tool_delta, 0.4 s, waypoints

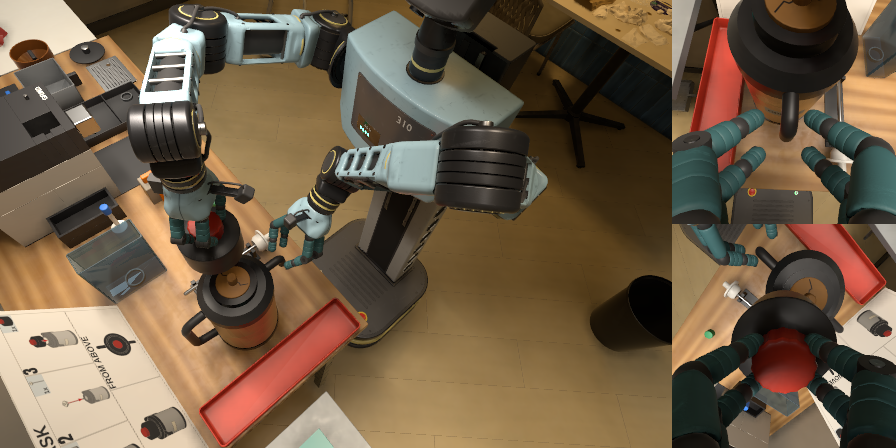R -168 584 318, 0 100 0, -11 0 -99, 31, tips 19 -23 130, 19 24 131, -19 25 130, -19 -25 130. L -42 746 350, -47 80 -38, -70 -7 71, 32, tips 19 24 131, 19 -24 131, -19 -24 130, -19 24 131. Base. Camera 976, 7 87 49, 100 -8 0

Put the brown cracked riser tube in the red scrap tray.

R419409494501500522485t498525490i502459477m502460478r502541477 L517478474488468454502t500501500i500500500m500500500r500501500 B500500500
